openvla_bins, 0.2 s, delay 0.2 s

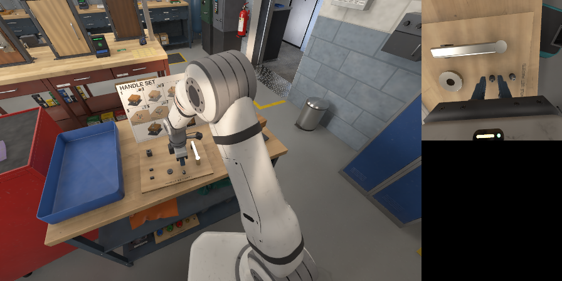R -134 93 784, -1 68 73, 30 70 -65, 26. Base. Camera 677, 0 -68 -73

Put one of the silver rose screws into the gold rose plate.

128 128 128 128 128 128 0 128 128 128
